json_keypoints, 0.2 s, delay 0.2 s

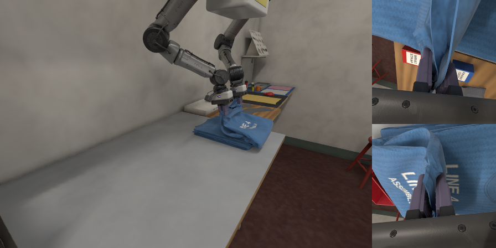R 13 -102 946, 23 0 -97, -97 -1 -23, 9. L 11 99 946, 23 0 -97, -97 -1 -23, 9. Base. Camera 367 -921 1232, -54 76 -37, 81 58 0
{"right": {"points": [-15.1, -101.9, 1063.1, 27.1, -101.4, 949.9, -1.0, -101.6, 943.1]}, "left": {"points": [-16.4, 99.5, 1063.0, -3.0, 99.2, 942.8, 25.3, 99.4, 949.5]}, "base": [0.0, 0.0, 0.000]}

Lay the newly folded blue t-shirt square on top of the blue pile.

{"right": {"points": [-47.4, -102.3, 1033.4, -5.9, -101.6, 920.1, -30.7, -101.9, 913.9]}, "left": {"points": [-48.9, 98.9, 1033.2, -33.0, 98.6, 913.6, -7.8, 99.0, 919.7]}}
